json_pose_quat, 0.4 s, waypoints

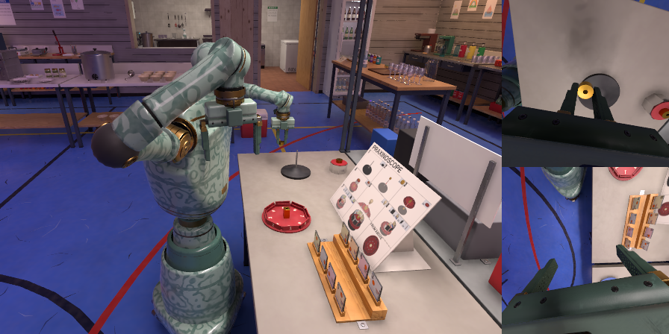R 323 -374 420, 2 0 -100, 85 53 1, 110. L 304 436 143, 0 -1 -100, 94 34 0, 27. Base. Camera 550 -1024 715, -24 87 -44, 96 27 0
{"right": {"position": [0.323, -0.374, 0.420], "rotation": [0.007, 0.484, 0.875, 0.005], "gripper": 0.110}, "left": {"position": [0.304, 0.436, 0.143], "rotation": [0.001, 0.574, 0.819, -0.003], "gripper": 0.027}, "base": [0.000, 0.000, 0.000]}

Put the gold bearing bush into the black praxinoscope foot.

{"right": {"position": [0.322, -0.374, 0.420]}, "left": {"position": [0.385, 0.383, 0.171], "rotation": [0.004, 0.574, 0.819, -0.003], "gripper": 0.000}}
